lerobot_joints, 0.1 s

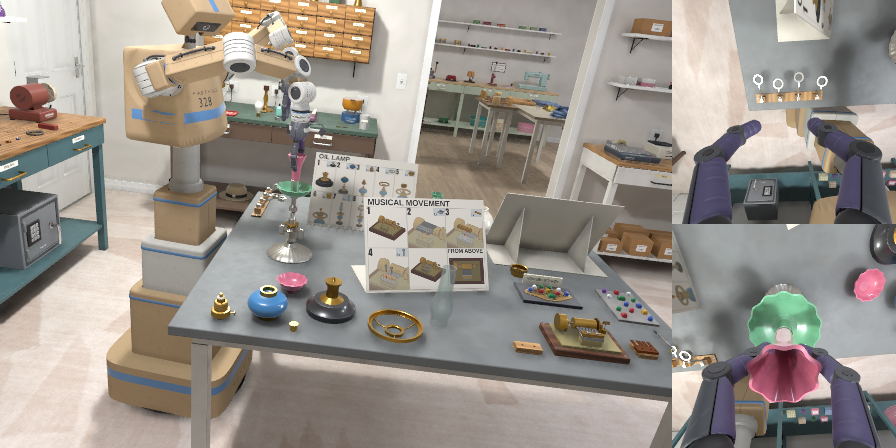R joints 114 9 -119 74 -72 29 -114, 463 -170 319, 0 0 -100, -4 -100 0, 22, tips 0 -19 145, 0 19 146. L joints 143 42 -121 130 -72 32 -92, 300 288 392, 0 1 -100, 9 -100 -1, 52, tips 0 35 145, 0 -34 146. Torso joints 588. Base. Camera 816 -1772 766, -12 92 -36, 98 17 10
{"right_j1.pos": 114.2, "right_j2.pos": 9.1, "right_j3.pos": -119.2, "right_j4.pos": 74.4, "right_j5.pos": -71.8, "right_j6.pos": 29.1, "right_j7.pos": -113.9, "right_grip.pos": 17, "right_thumb_x.pos": 0.0, "right_thumb_y.pos": -19.4, "right_thumb_z.pos": 145.4, "right_index_x.pos": 0.0, "right_index_y.pos": 18.9, "right_index_z.pos": 145.8, "left_j1.pos": 142.7, "left_j2.pos": 42.4, "left_j3.pos": -121.1, "left_j4.pos": 130.0, "left_j5.pos": -71.9, "left_j6.pos": 32.3, "left_j7.pos": -92.5, "left_grip.pos": 41, "left_thumb_x.pos": 0.0, "left_thumb_y.pos": 34.6, "left_thumb_z.pos": 145.4, "left_index_x.pos": 0.0, "left_index_y.pos": -33.7, "left_index_z.pos": 146.3, "t1.pos": 588.4, "forward.pos": 0.0, "left.pos": 0.0, "turn_left.pos": 0.0}

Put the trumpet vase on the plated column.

{"right_j1.pos": 114.3, "right_j2.pos": 9.2, "right_j3.pos": -119.1, "right_j4.pos": 74.3, "right_j5.pos": -72.1, "right_j6.pos": 29.1, "right_j7.pos": -84.5, "right_grip.pos": 6, "right_thumb_x.pos": 0.0, "right_thumb_y.pos": 5.4, "right_thumb_z.pos": 134.0, "right_index_x.pos": 0.0, "right_index_y.pos": -20.2, "right_index_z.pos": 122.9, "left_j1.pos": 142.8, "left_j2.pos": 42.4, "left_j3.pos": -121.0, "left_j4.pos": 130.0, "left_j5.pos": -72.0, "left_j6.pos": 32.4, "left_j7.pos": -92.5, "left_grip.pos": 41, "left_thumb_x.pos": 0.0, "left_thumb_y.pos": 34.7, "left_thumb_z.pos": 145.4, "left_index_x.pos": 0.0, "left_index_y.pos": -34.4, "left_index_z.pos": 146.2, "t1.pos": 587.5, "forward.pos": 0.1, "left.pos": -0.1, "turn_left.pos": 0.0}
